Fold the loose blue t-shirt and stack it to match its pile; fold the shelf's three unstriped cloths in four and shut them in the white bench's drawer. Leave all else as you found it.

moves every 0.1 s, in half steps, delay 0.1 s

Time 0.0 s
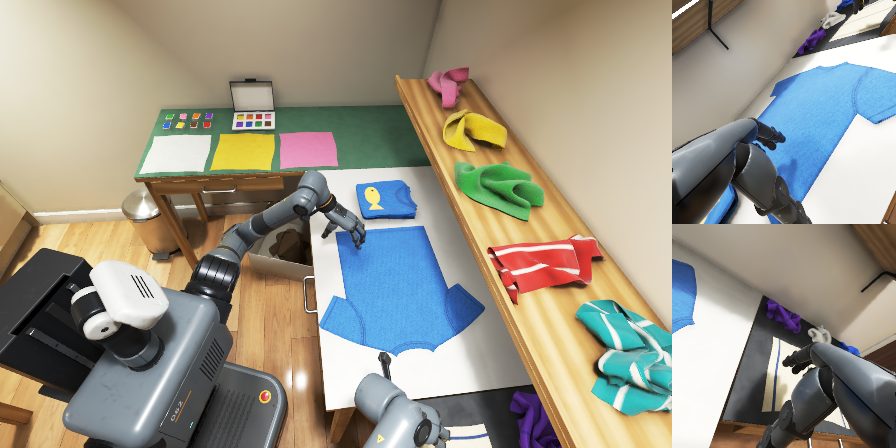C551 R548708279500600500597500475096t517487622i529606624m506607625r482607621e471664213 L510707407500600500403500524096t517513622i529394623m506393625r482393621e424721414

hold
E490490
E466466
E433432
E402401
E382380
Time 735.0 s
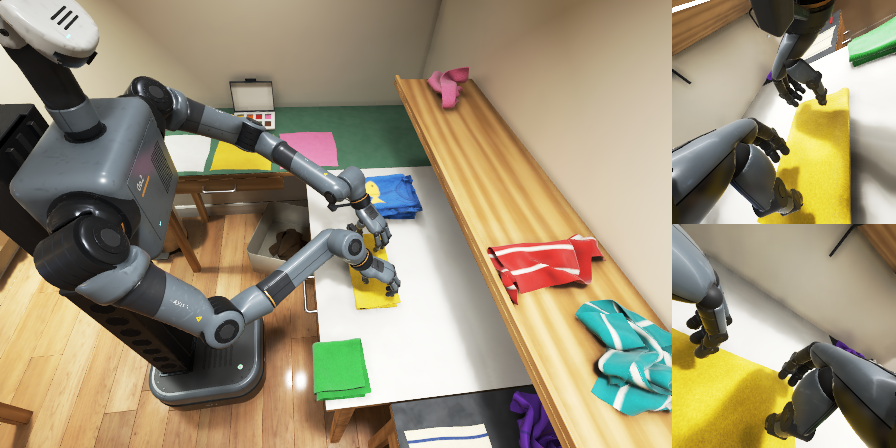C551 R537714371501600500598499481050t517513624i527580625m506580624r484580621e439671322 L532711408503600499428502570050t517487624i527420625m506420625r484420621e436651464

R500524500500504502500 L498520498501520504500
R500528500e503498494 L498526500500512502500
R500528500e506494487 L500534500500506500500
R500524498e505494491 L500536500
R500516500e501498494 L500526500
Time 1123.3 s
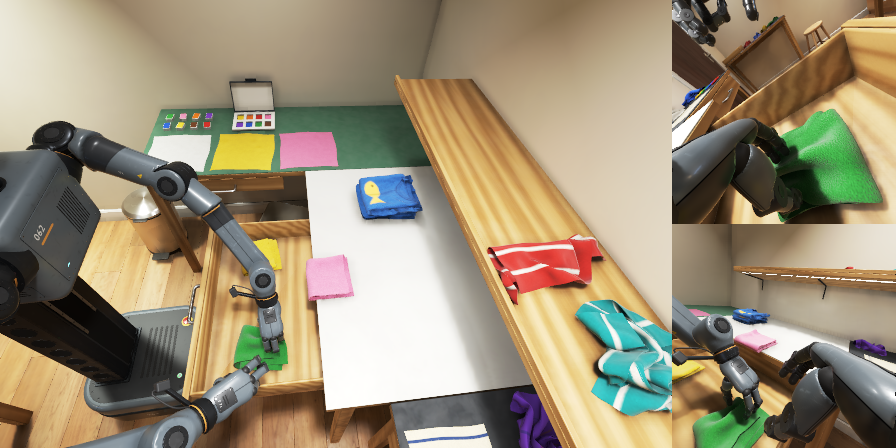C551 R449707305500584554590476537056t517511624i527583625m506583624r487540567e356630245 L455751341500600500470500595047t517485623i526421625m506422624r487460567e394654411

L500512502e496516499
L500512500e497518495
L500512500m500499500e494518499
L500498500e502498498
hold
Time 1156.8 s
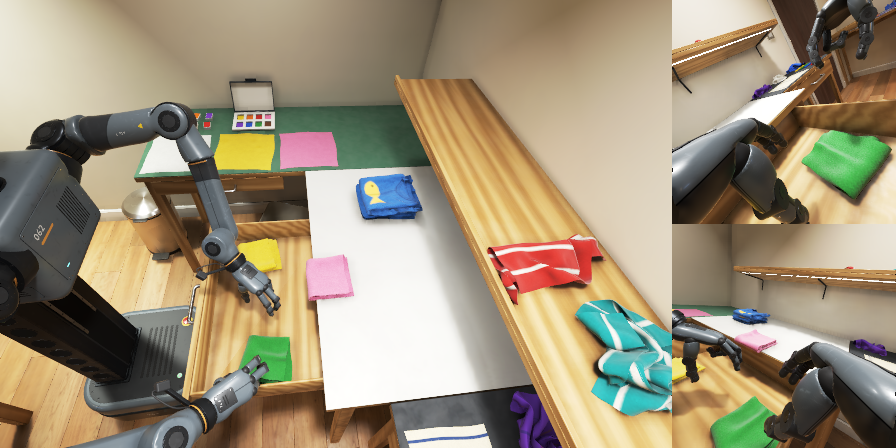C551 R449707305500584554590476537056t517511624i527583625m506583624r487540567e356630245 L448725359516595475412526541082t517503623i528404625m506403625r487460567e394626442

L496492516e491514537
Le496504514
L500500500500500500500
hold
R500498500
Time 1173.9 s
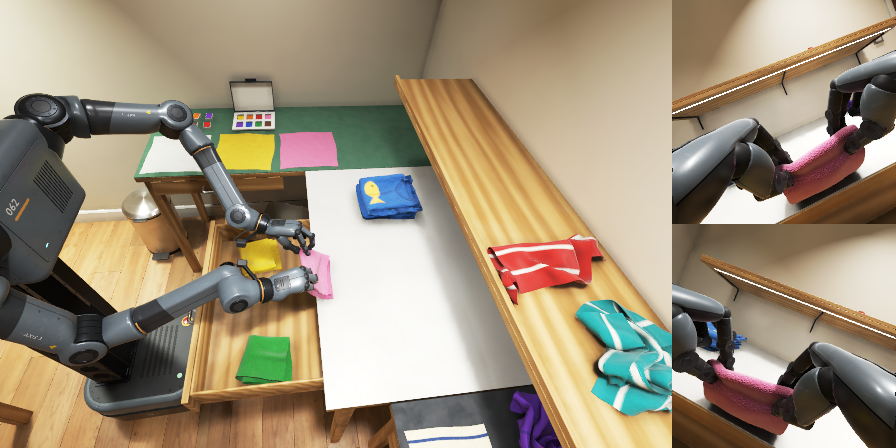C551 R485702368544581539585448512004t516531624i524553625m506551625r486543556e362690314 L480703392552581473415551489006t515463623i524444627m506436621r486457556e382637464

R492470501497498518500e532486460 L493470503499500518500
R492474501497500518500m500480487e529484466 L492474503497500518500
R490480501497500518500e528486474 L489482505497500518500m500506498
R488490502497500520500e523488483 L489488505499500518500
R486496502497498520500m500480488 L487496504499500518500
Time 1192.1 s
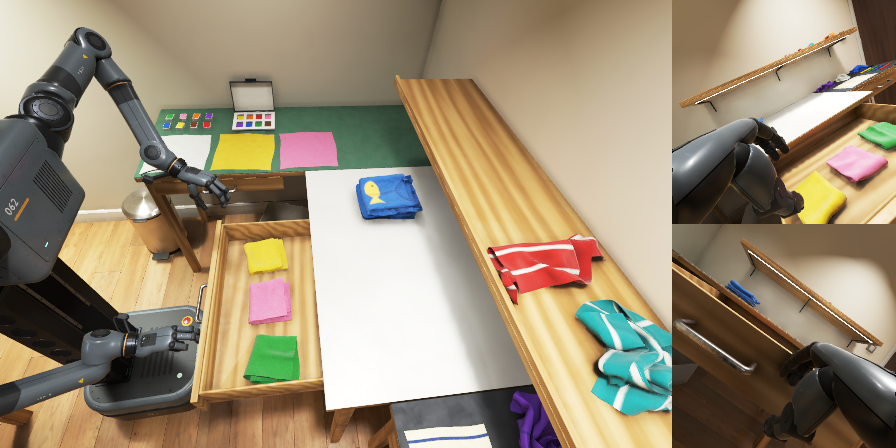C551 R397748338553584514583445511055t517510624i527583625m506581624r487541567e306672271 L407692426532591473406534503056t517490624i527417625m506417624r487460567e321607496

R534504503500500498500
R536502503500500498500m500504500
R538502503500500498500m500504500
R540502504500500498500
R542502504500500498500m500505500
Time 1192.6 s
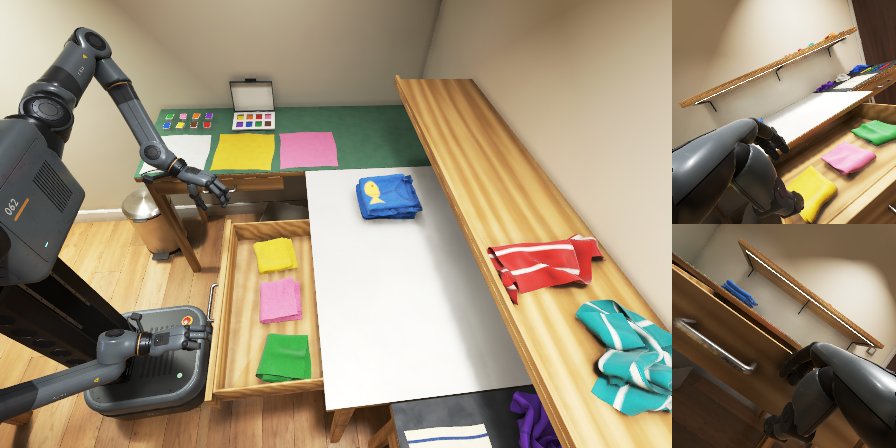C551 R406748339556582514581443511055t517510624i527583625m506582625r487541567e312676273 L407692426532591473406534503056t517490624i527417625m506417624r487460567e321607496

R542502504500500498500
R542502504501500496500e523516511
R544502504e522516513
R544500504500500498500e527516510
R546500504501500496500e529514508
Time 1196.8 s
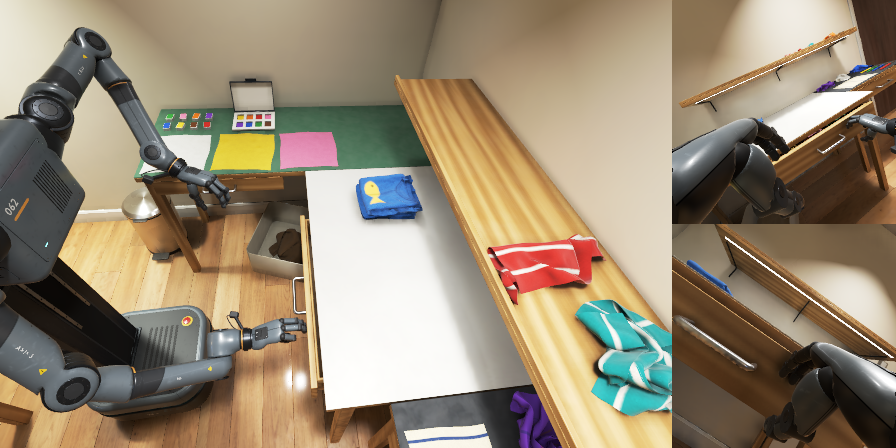C551 R475750347569570517570429509056t517510624i527583625m506583624r487541567e367684294 L407692426532591473406534503056t517490624i527417625m506417624r487460567e321607496

R514502502
R514502502
R514500502
R514500502
R514500502
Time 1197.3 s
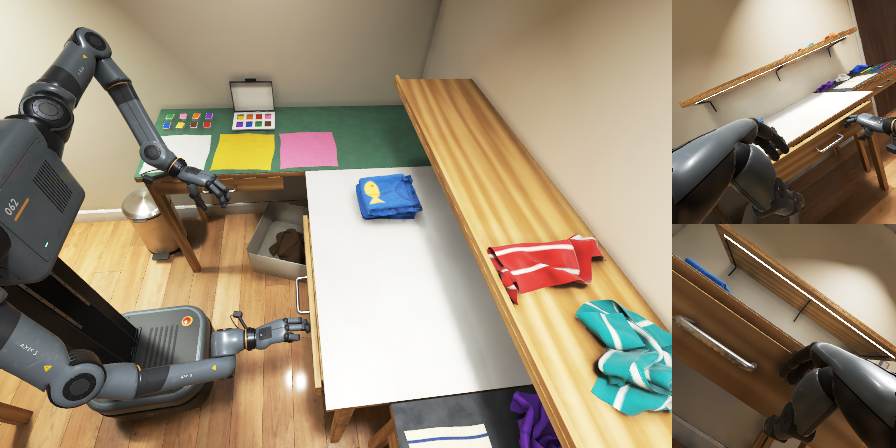C551 R478750347569570517570429509056t517510624i527583625m506583624r487541567e370683296 L407692426532591473406534503056t517490624i527417625m506417624r487460567e321607496

R514502502
R514502502
R514500502
R514500502
R514502502
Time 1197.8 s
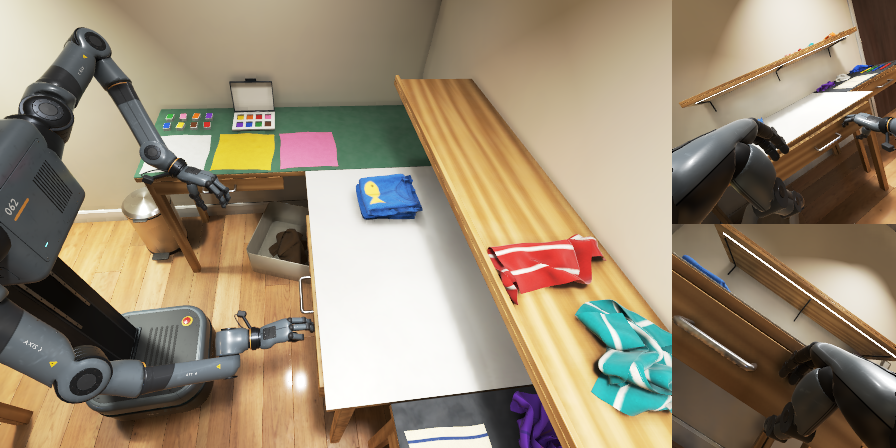C551 R481750348569570517570429509056t517510624i527583625m506583624r487541567e373682298 L407692426532591473406534503056t517490624i527417625m506417624r487460567e321607496

R512502502
R512500502
R514500504
R514502502
R514502502
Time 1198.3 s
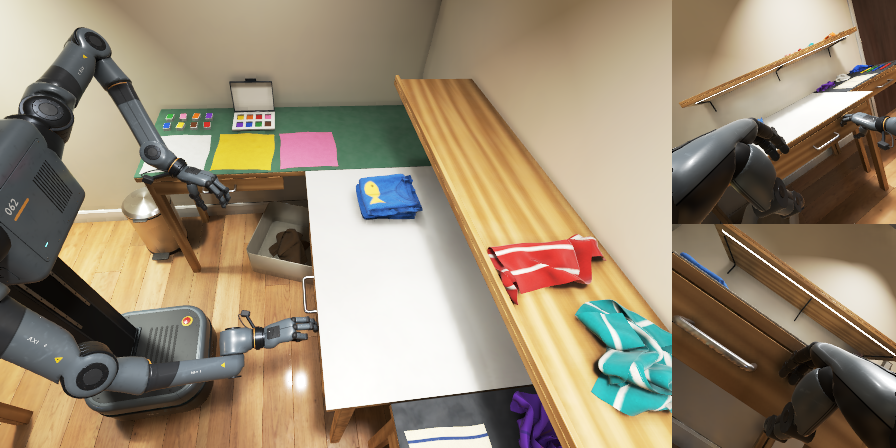C551 R484750348570570517569429509056t517510624i527583625m506583624r487541567e376681300 L407692426532591473406534503056t517490624i527417625m506417624r487460567e321607496

R500500500500500500500m500502501
R498502500500500502500
hold
R502500500
Rm500501500
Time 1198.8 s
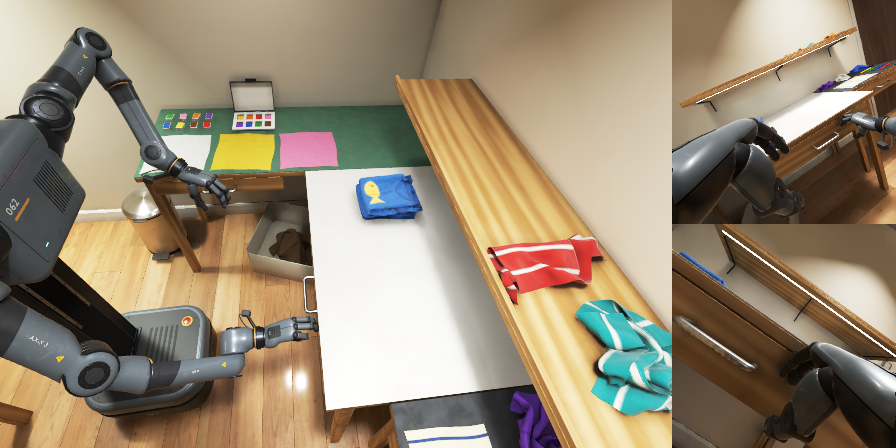C551 R484750348570570517569428509056t517510624i527583625m506583625r487541567e375682300 L407692426532591473406534503056t517490624i527417625m506417624r487460567e321607496

hold
R496502499500500502500t500497500i500503500m500504499 Lt500504500i500496500m500496500
R476500497499500504500t500491500i501509500m500511499 Lt500510500i501490500m500490500
R457496492499498504500t500486500i501514500m500515499 Lt500515500i501486500m500485500
R447494488499498504500t500483499i502516500m500516500 Lt500517499i502484500m500483500
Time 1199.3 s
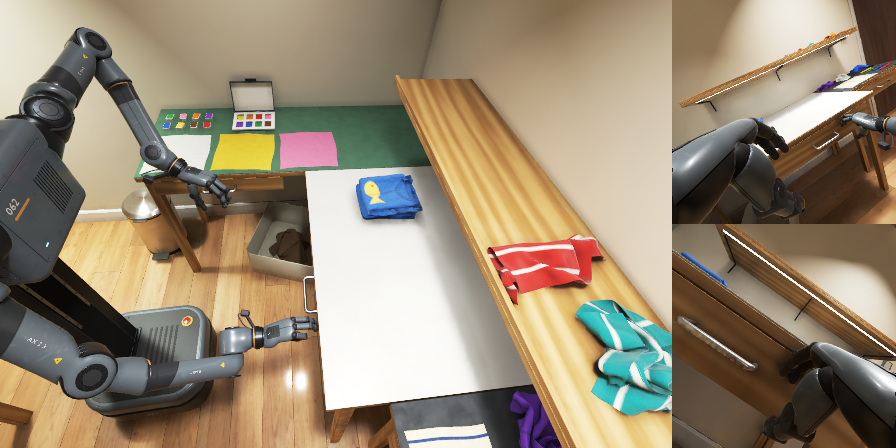C551 R480750348568571517571430509067t517505624i527589625m506590624r487541567e370683295 L407692427532591473406534503069t516496624i527410625m506410625r487460567e321607496

R447492488t500484498i501514499m500515500 Lt501514498i501487499m500485500
R449488489501500504500 Li501492499
R451488489501498504500i500504499
R455488488501496506500m500501500
R455486488501496508500 Li500499500
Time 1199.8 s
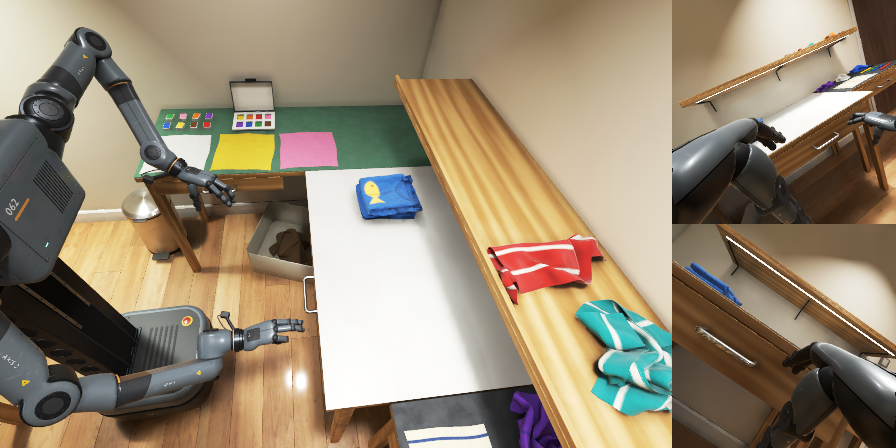C551 R466748345565574518573433511096t517487622i529606624m506607624r487541567e356685285 L407692427532591473406534503096t517512622i529395624m506393625r487460567e321607496

R457482488501496508500
R460480486501496508500
R458476486503496508500e447496476
R458474484503496508500
R460472484501496510500
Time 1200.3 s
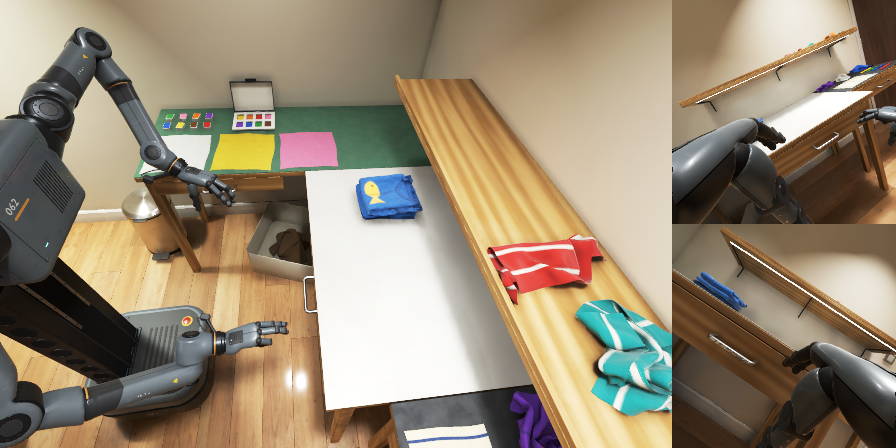C551 R454742341557579521579440513096t517487622i529606624m506607624r487541567e342684277 L407692426532591473406534503096t517513622i529395624m506393625r487460567e321607496

R462468484501496510500
R462464484503494508500
R464462483503494508500
R466460481501496508500
R464458483501496508500
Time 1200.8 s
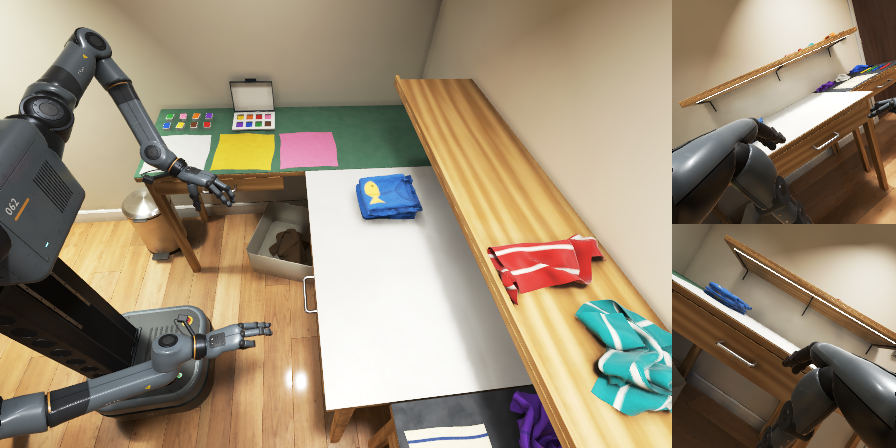C551 R443733336549584525583447516096t517487622i529606624m506607624r487541567e330679271 L407692426532591473406534503096t517513622i529395624m506393625r487460567e321607496

R466456483501496508500
R466456483501496508500
R468452481503496510500e509432439
R469450479503496510500e510424441
R471448480501496508500e507424449
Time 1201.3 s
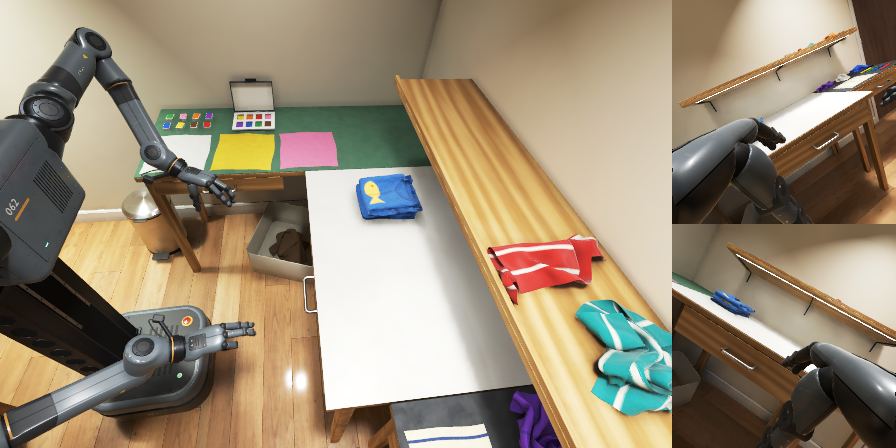C551 R433720331540587528587454519096t517487622i529606624m506607624r487541567e330662254 L407692426532591473406534503096t517513622i529395624m506393625r487460567e321607496

R474450482501496508500
R485470492
hold
hold
hold
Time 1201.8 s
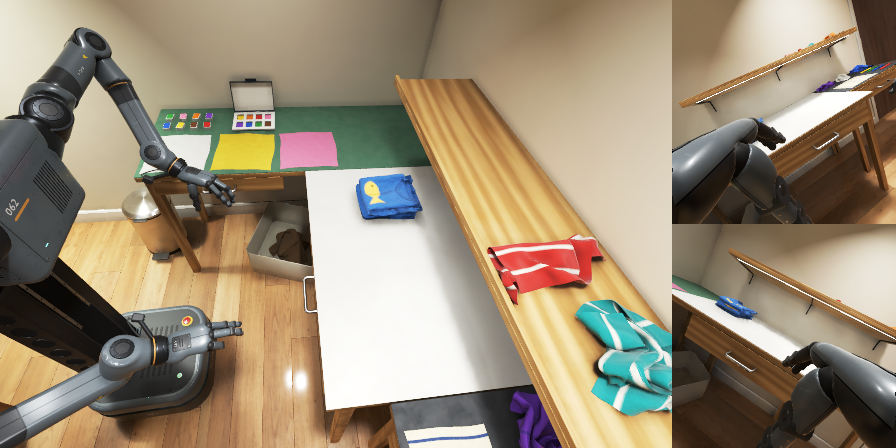C551 R428712328535589529589458520096t517487622i529606624m506607624r487541567e331652248 L407692426532591473406534503096t517513622i529395624m506393625r487460567e321607496

hold
hold
hold
hold
hold
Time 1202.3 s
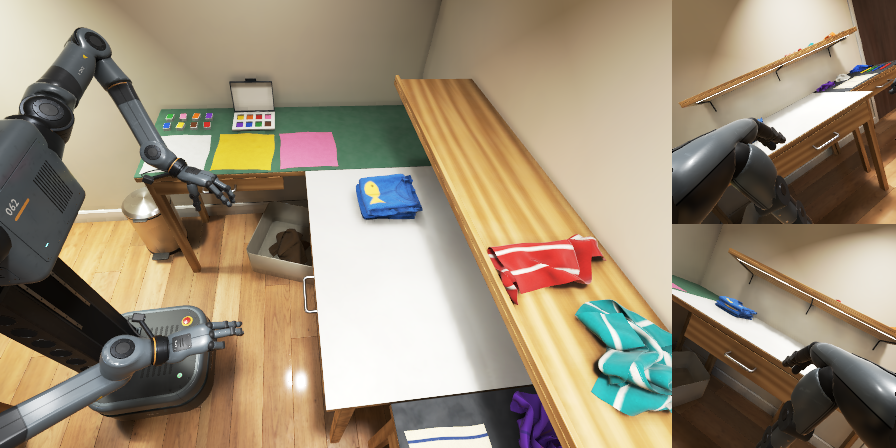C551 R428712328535589529589458520096t517487622i529606624m506607624r487541567e331652248 L407692426532591473406534503096t517513622i529395624m506393625r487460567e321607496

hold
hold
hold
hold
hold
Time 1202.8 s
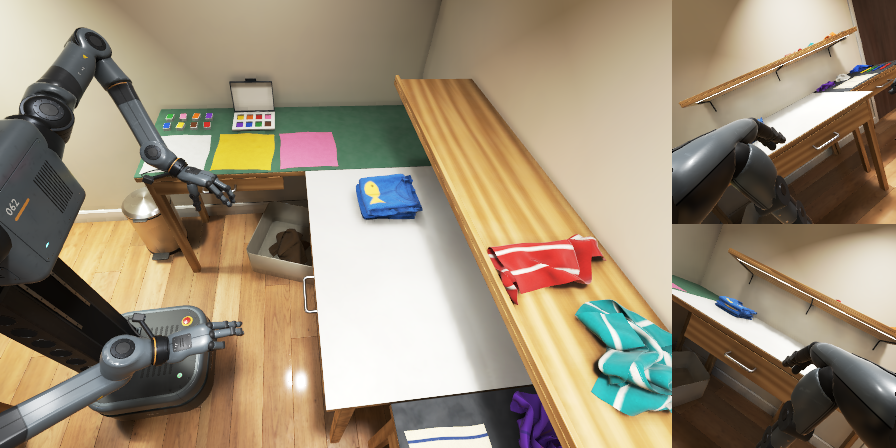C551 R428712328535589529589458520096t517487622i529606624m506607624r487541567e331652248 L407692426532591473406534503096t517513622i529395624m506393625r487460567e321607496

done
